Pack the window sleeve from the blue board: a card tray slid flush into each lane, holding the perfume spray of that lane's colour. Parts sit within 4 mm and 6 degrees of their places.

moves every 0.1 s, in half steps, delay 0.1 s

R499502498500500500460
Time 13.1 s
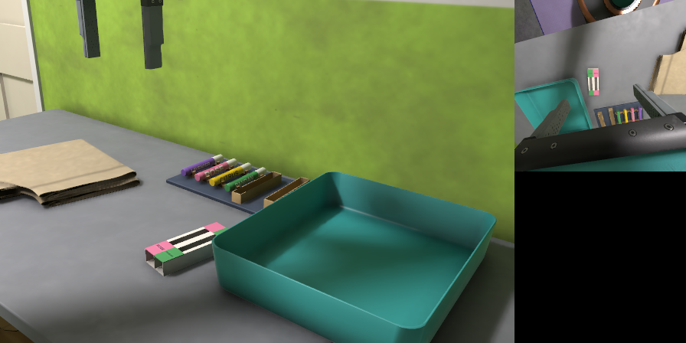C522 R458527413500600500420500560110

R500506500500510500460
R503514500500524500465
R507526503500546500500
R512538503500568500500
R515546507500584500500
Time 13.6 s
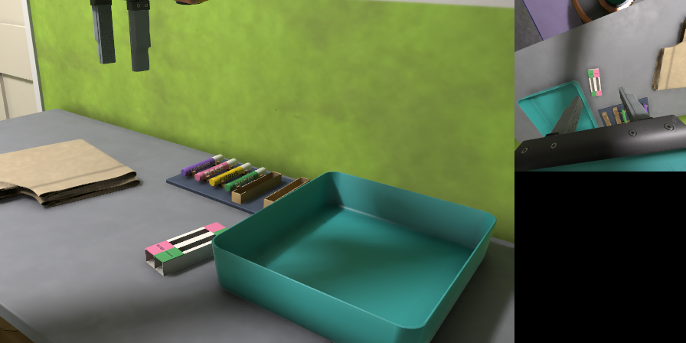C522 R459529413500600500429500570064

R516552508500594500500
R515554511502598499500
R514554512502598499500
R513554515502600499500
R512554516500600500500
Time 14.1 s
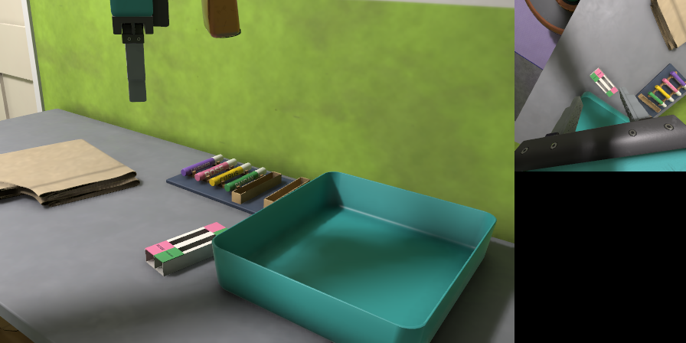C522 R463539414500600500483500599064

R509556519500600500500
R507554520500600500500
R504554519500600500500
R501554519500600500500
R499554518500600500500
